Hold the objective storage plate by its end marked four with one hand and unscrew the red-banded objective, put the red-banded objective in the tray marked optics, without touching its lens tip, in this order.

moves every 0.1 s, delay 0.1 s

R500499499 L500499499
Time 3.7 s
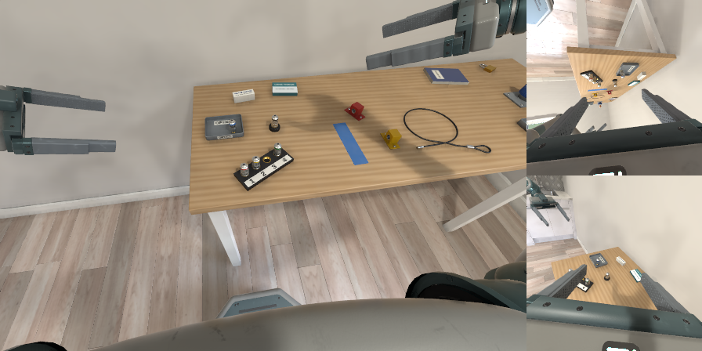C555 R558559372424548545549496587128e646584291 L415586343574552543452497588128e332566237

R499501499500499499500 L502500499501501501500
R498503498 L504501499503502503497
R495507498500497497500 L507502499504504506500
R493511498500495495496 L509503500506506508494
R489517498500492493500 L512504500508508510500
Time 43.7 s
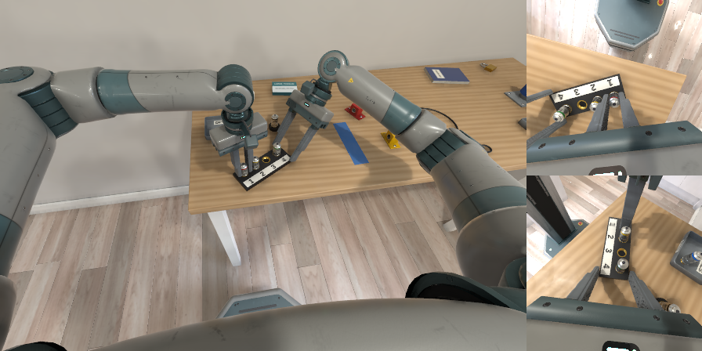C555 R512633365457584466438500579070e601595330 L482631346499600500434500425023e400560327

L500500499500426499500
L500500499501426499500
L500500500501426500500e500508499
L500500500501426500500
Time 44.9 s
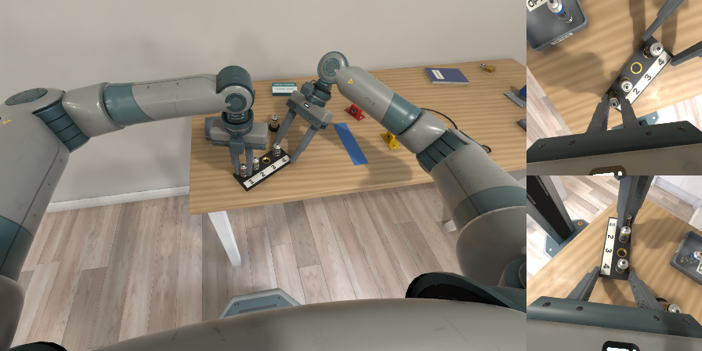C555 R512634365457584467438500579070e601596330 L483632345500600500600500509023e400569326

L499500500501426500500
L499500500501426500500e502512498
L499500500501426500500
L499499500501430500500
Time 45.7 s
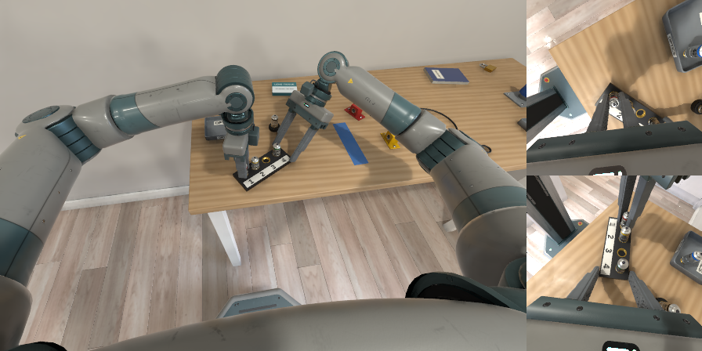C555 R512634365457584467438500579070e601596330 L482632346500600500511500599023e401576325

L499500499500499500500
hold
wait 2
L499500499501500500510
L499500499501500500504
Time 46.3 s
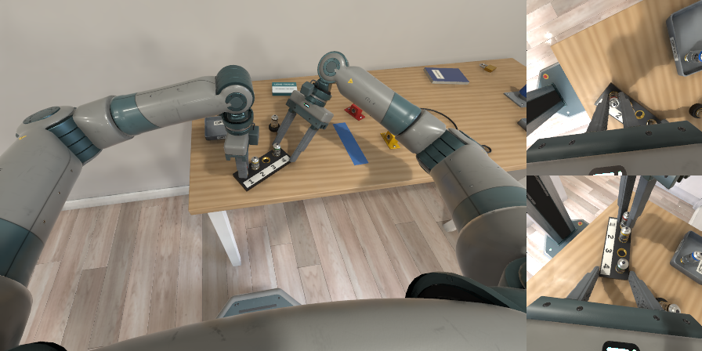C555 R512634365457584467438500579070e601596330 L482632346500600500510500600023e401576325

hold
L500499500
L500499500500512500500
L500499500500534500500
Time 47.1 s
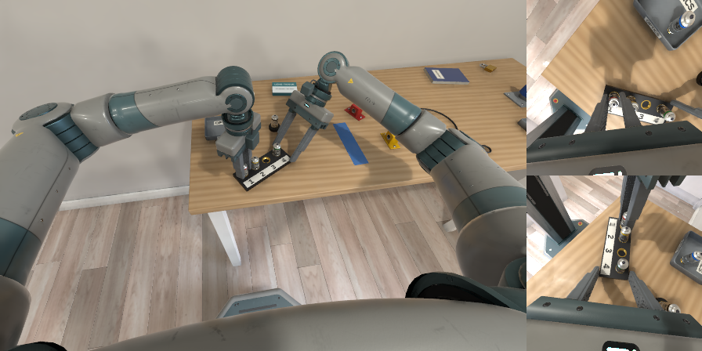C555 R512634365457584467438500579070e601596330 L483632346500600501563500578027e401572325

L499499499499574500500
L499499499500574500500
L500499499500574500500
L500499499500574500500
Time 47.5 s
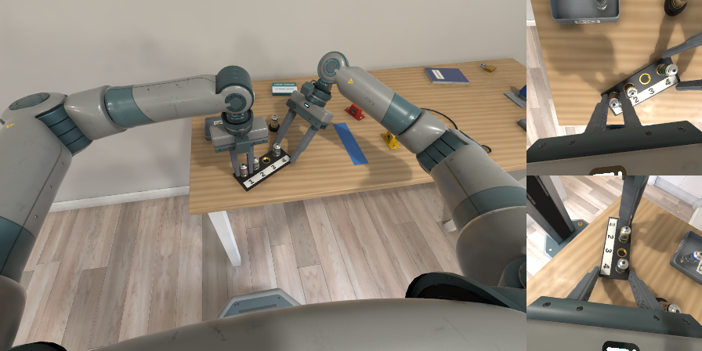C555 R512634365457584467438500579070e601596330 L482632345500600500600500506027e400569326

L500499499500574500500e500489502
L499500499500574500500
L499499500500574500500
L499499500500574500500
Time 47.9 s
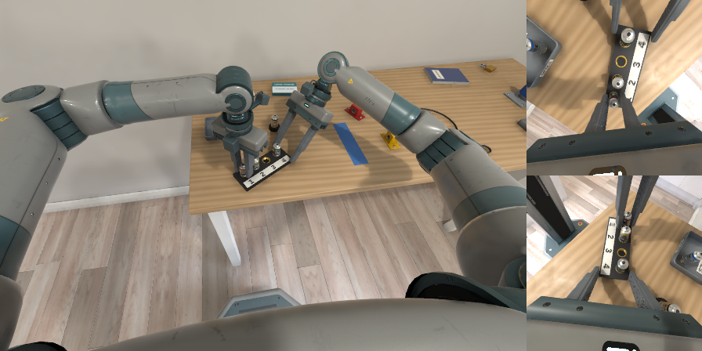C555 R512634365457584467438500579070e601596330 L482632345500600500572500430027e400565326

L500499499500574500500e501489502
L500499499500574500500
L500499499500574500500
L499499499500574500500
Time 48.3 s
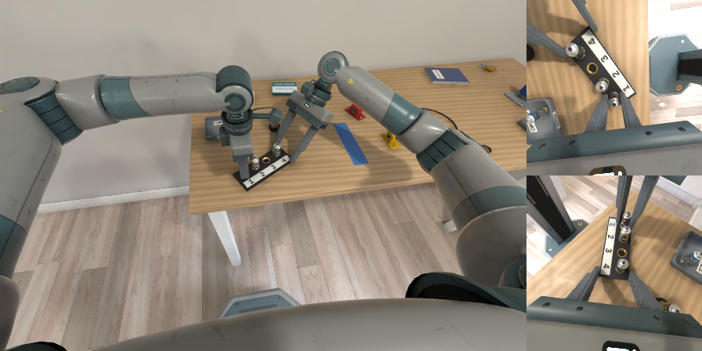C555 R512633365457584467438500579070e601596330 L483632346500600500497500400027e400562327

L499500499500574500500
L499500499500574500500
L499499499500574500500e500490501
L500499500500574500500
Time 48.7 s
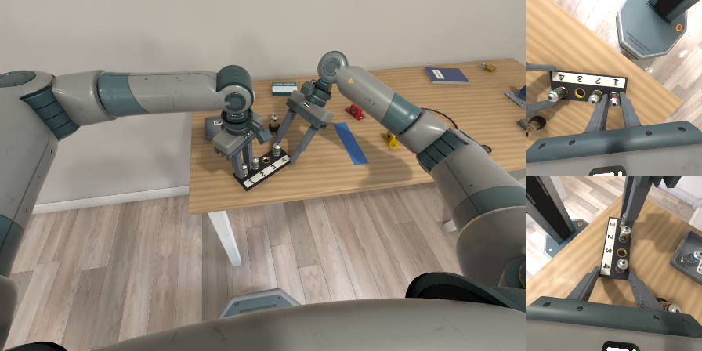C555 R512633365457584467438500579070e601596330 L482632345500600500418500443027e400559327

L500499500500574500500
L500500499500574500500
L499499499500574500500
L499499499500574500500
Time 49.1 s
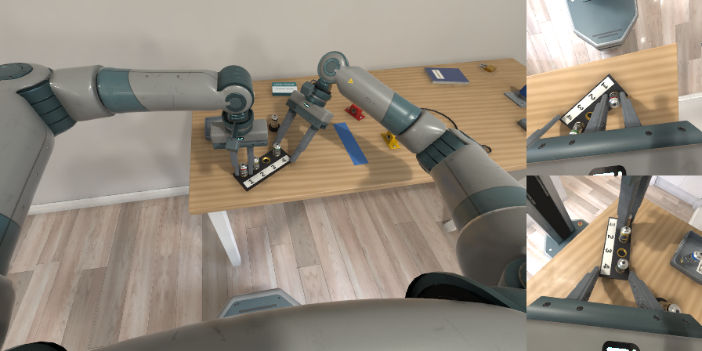C555 R512634365457584467438500579070e601596330 L483632346500600500401500512027e400557328

L499499499500574500500e499494500
L499499499500573500500
L500499499500561500500
L500500499500539500500
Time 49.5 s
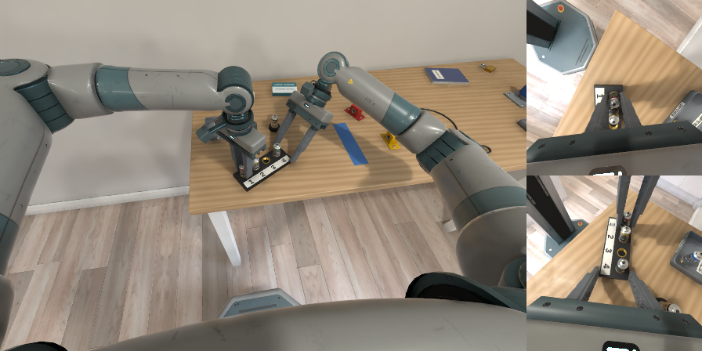C555 R512634365457584467438500579070e601596330 L482632346499600500441499581027e400555328

hold
hold
L499499499500501500473
hold
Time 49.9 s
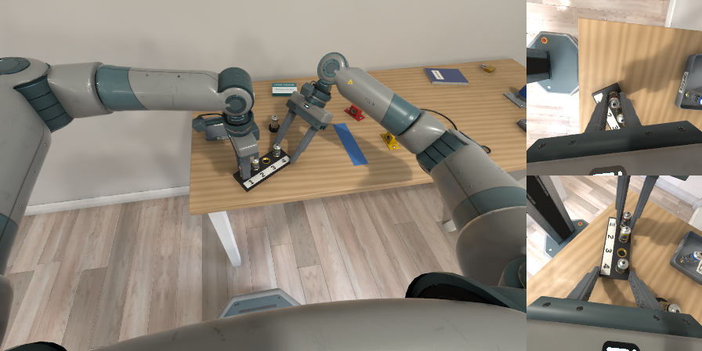C556 R514639363457584467439500579070e603601327 L484638343500600500463499593025e402560326

hold
hold
L499499499500488500500
L499499499500466500500
L499499499500445499500e501504500
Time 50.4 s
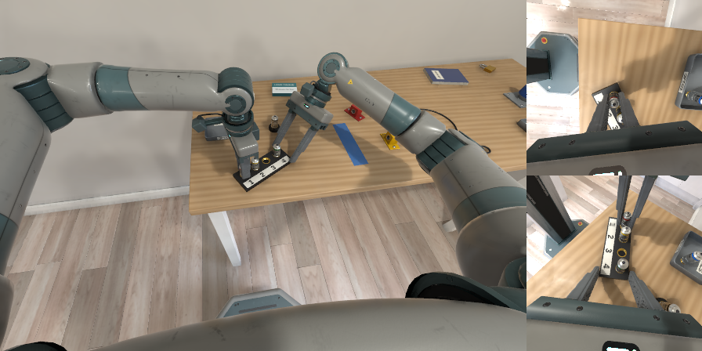C555 R512634365457584466438500579070e601596330 L482633345500600500457499590023e400556328

L499499499500432499500
L499499499500428499500
L499499499500427500500
L499499499500426500500
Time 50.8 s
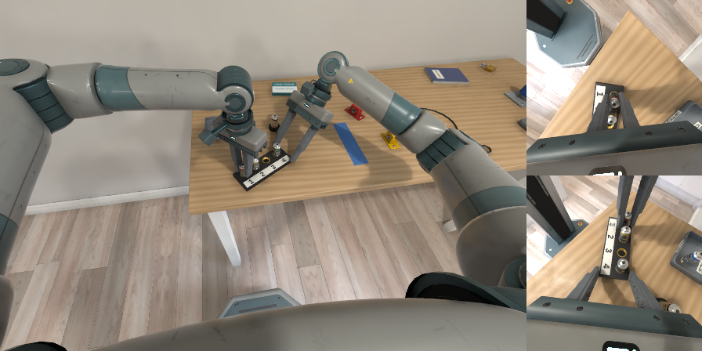C555 R512633365457584466438500579070e601596330 L482632346500600500408500539023e400557327

L500499499500426500500e501505500
L500499499500426500500
L500499499500426500500
L500499499501426500500
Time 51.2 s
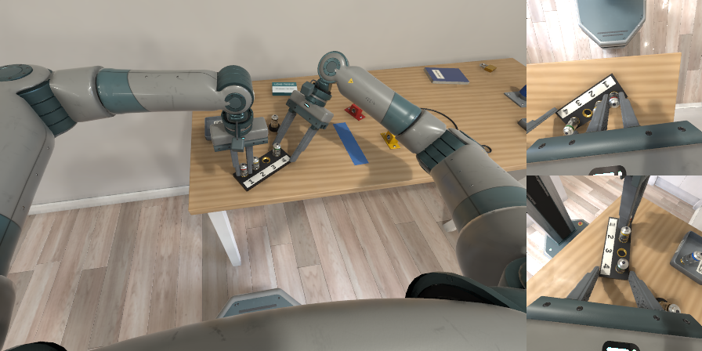C555 R512633365457584466438500579070e601596330 L482632345500600500414500449023e400559327

L500499499501426500500
L500499499501426500500
L500499499500426499500e500507499
L500499500500426499500
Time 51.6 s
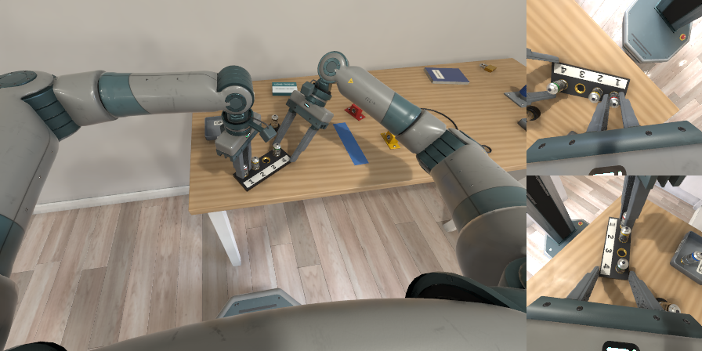C555 R512633365457584466438500579070e602596330 L482632345499600500480500402023e400561327

L500499500501426499500
L500499500501426500500
L500499500501426500500
L500499500501426500500
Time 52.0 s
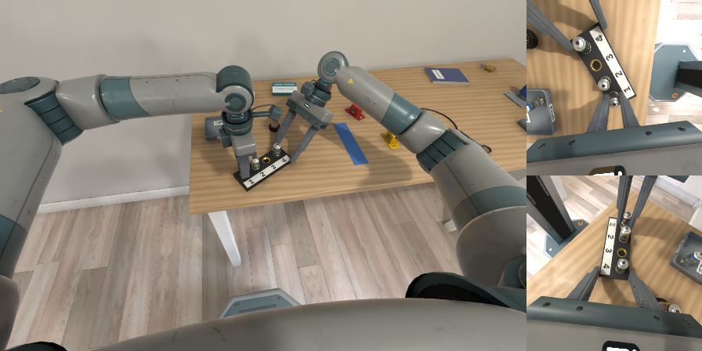C555 R512634365457584466438500579070e601596330 L482632345500600500550500413023e400564327

L500499500501426500500e501509499
L500499500501426500500
L500499500501426500500
L500499500501426500500
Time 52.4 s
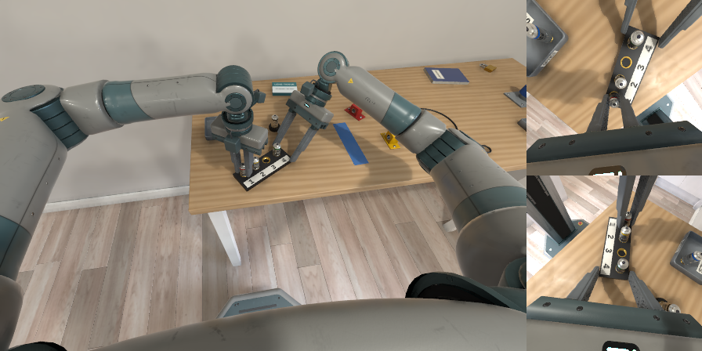C555 R512634365457584467438500579070e602596330 L483632345500600500598500478023e400567326

L500498500501426500500
L500497500501426500500e500510498
L499496500501426500500
L499496500501426500500
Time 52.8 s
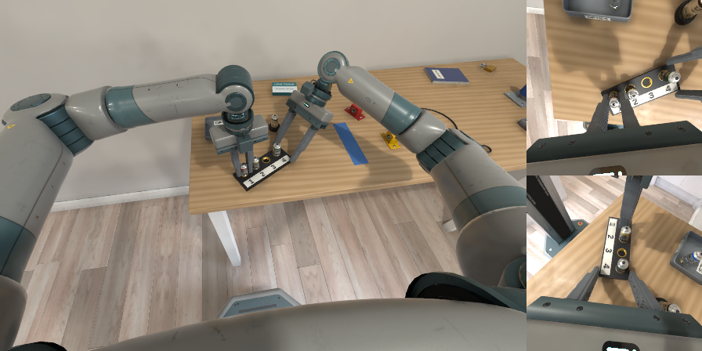C555 R512633365457584466438500579070e602596330 L483632345499600500576501565023e401571326

L499496500501426499500
L499496499501439499500
L499497499501461499500
L500499498500482500500
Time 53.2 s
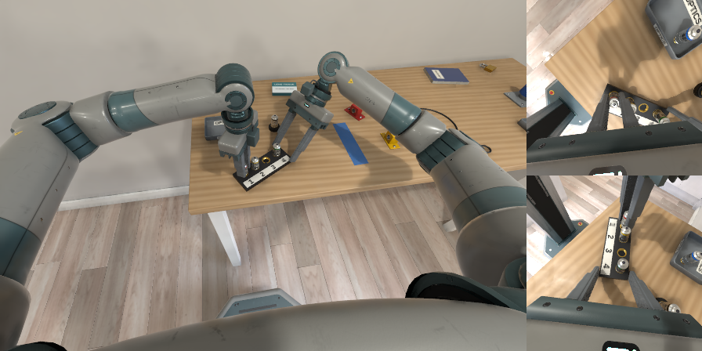C555 R512634365456584467438500579070e601596330 L482631346500600500519500598023e401575325

L500499499
hold
hold
L499494499
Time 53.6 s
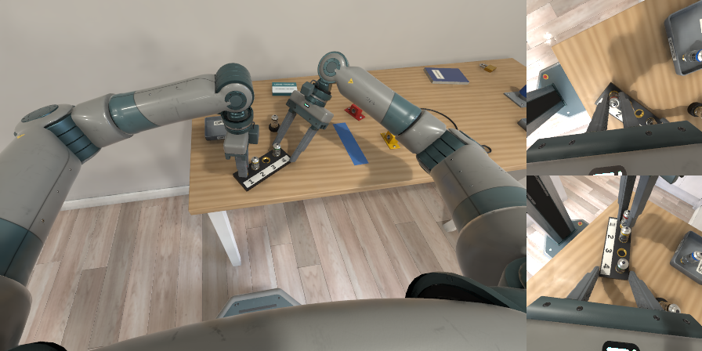C555 R512634365457584467438500579070e601596330 L482631346500600500510500599023e401575325

L499489499e499491502
L499477500
L497468503
L491467517500502500500
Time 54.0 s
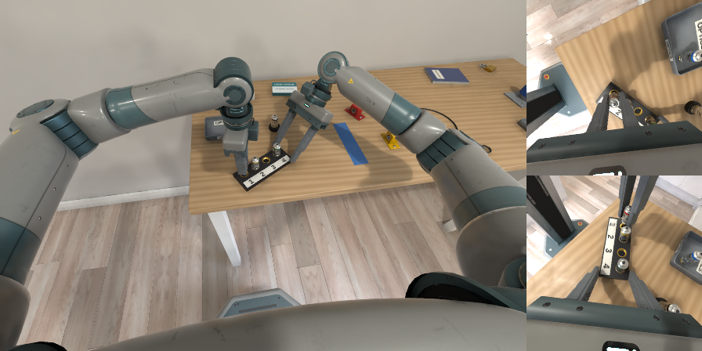C555 R512634365457584467438500579070e602596330 L482624346500600500510500599023e401571326

L482472533500505500500
L474484548500508500500
L469492556500509500500
L467498559500510500500
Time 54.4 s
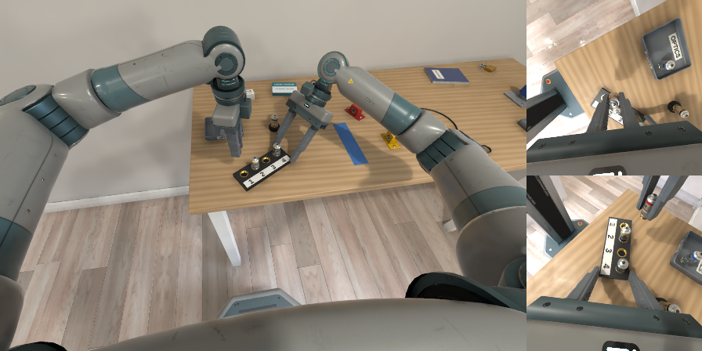C555 R512634365457584467438500579070e601596330 L474619361500600499519501598023e399565326

L467500561501510500500
L468501561501510500500e504490503
L469501559502509500500e508489505
L472501552502508500500e509489505
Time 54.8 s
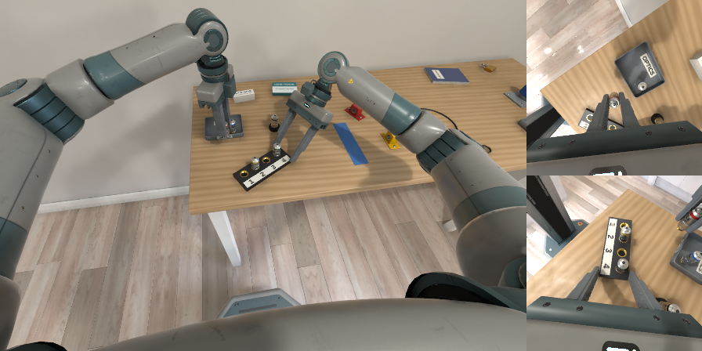C555 R512634365457584467438500579070e602596330 L466619378500600499528501596023e399562327

L476501544502507500500
L481500533501506500500
L487499522
L493499512
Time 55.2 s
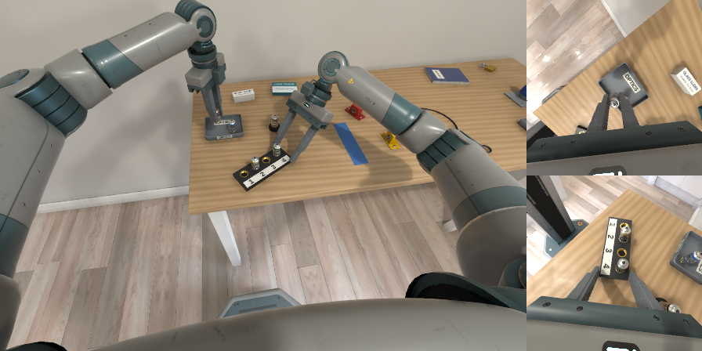C555 R512633365457584467438500579070e602596330 L458619391500600499535501594023e402560328

hold
hold
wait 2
L500504499
L500510499
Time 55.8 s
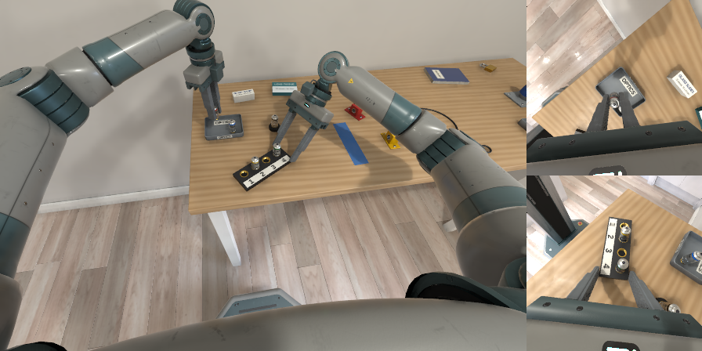C555 R512633365457584467438500579070e602596330 L458619392500600500535500594023e403560328

L500521499
L499529499
L499530499
L499527499501500500500
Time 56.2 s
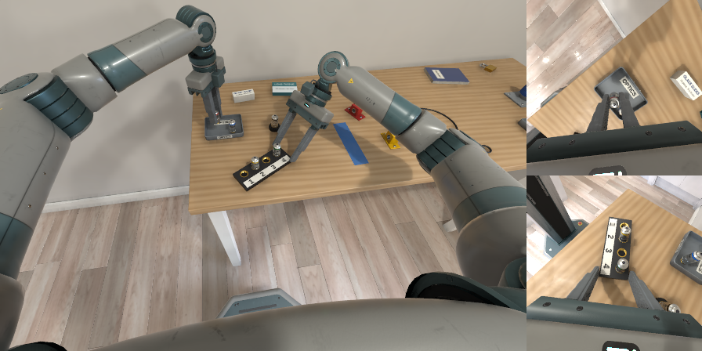C555 R512633365457584467438500579070e602596330 L458626392500600500535500594023e403564328

L499520499
L499513499
L500507499
hold
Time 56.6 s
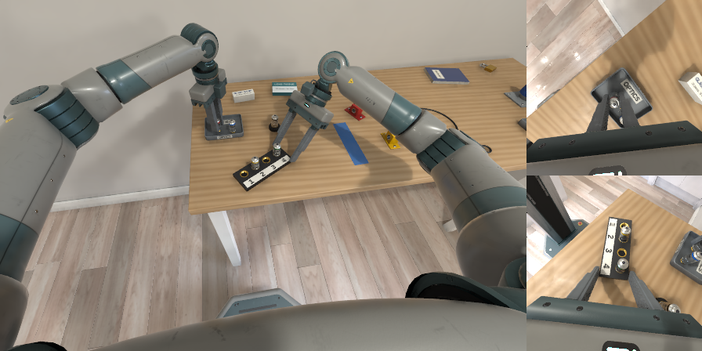C555 R512633365457584467438500579070e602596330 L458633392500600500535500594023e403568327

hold
hold
R500503498500499499522 L499499499500500500517
hold
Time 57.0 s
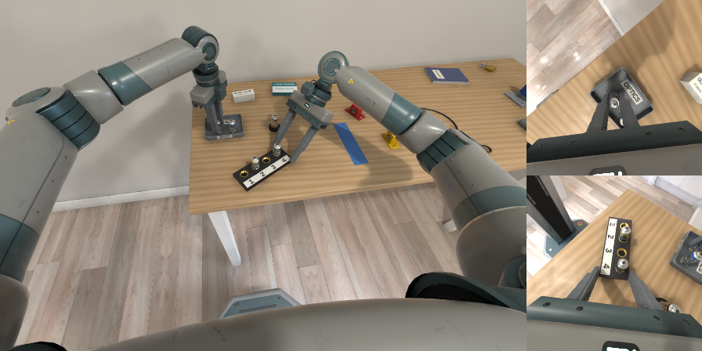C555 R512634365457584466438500579087e602596330 L458633392500600500535500594040e403568327

hold
hold
L500498498
R501494500 L500494498
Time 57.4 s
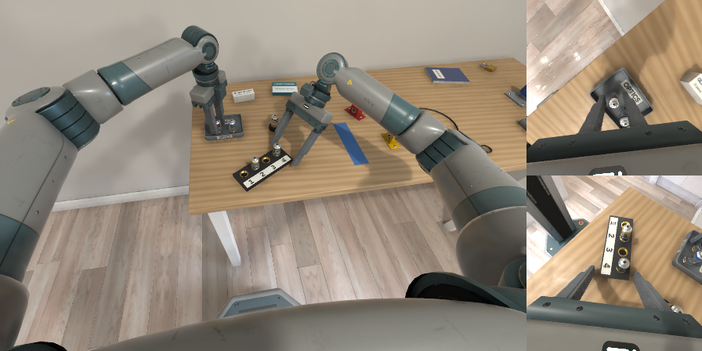C555 R512634364458584466438500578092e601596329 L458633392500600500535500594040e403568327

R503489502 L500488498
R508479506500500500503 L500477499
R512470509500500500519 L499465498501500500513e499480503
R518459513 L499455494505500499500
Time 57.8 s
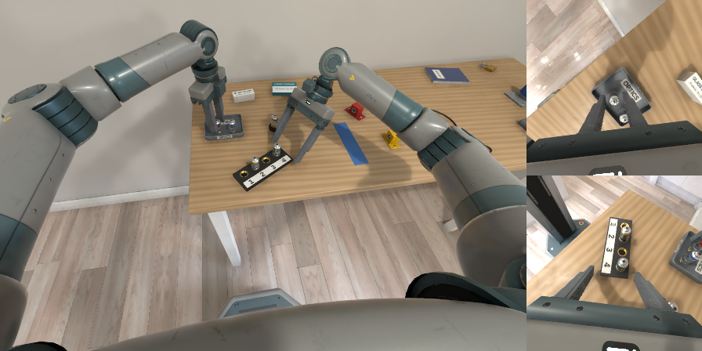C555 R514629366457584466438500578111e602593331 L458628392500600501535500594053e403565327

R521451516500500500513e506469511 L498449489510500499519
R522451516e507465511 L497454484516500498500
R519456515500500500504e509461510 L497460482520500497513
R515467511e506468508 L497470481520501497500
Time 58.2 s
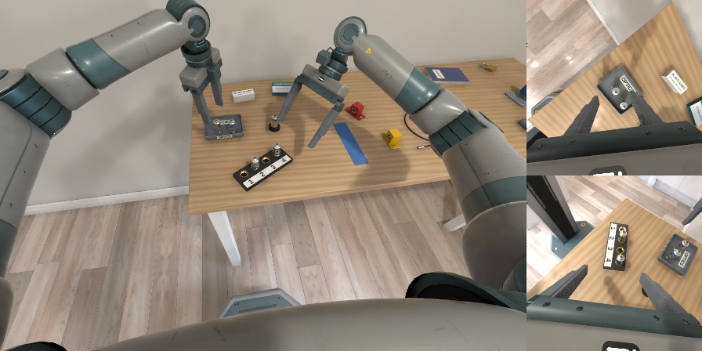C555 R521615371457584466438500578128e605582334 L458613388501599516535485593086e392558324

R510477507e503478506 L498476483518501497504
R505487503 L498482487513500498500
L499487492508500498500
L499493495504500499500
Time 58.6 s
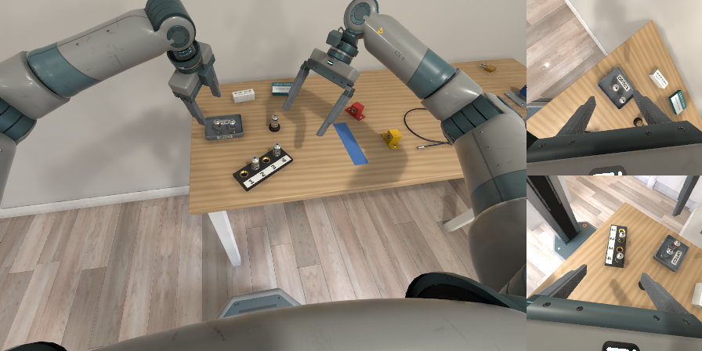C555 R524609374457584466438500578128e607577335 L457606384504594533535467588090e383558319

hold
hold
L499499499
hold
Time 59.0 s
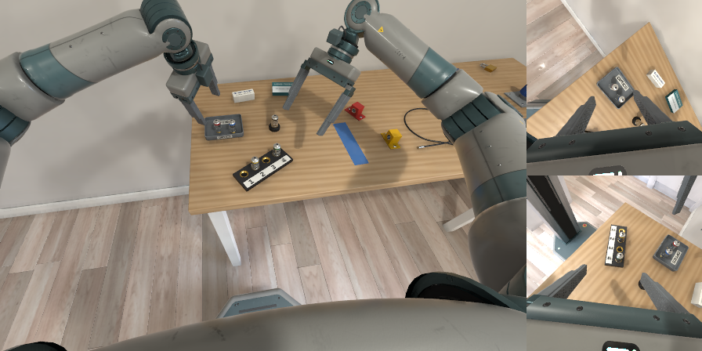C555 R524609374457584466438500578128e606577335 L457605384504594534535467588090e382558319

hold
hold
hold
hold
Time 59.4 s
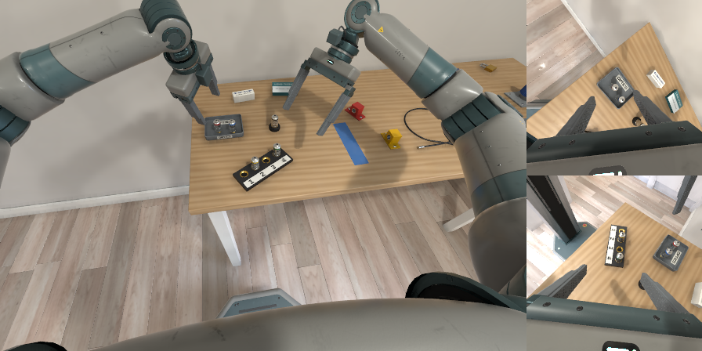C555 R524609374457584466438500578128e606577335 L457605384504594534535467588090e382558319

hold
hold
hold
hold
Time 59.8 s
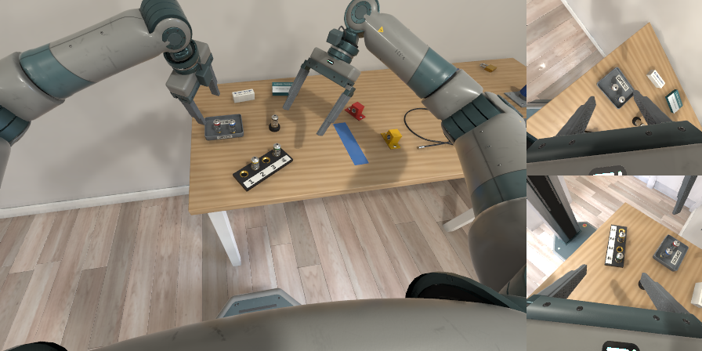C555 R524609374457584466438500578128e606577335 L457605384504594534535467588090e382558319

done
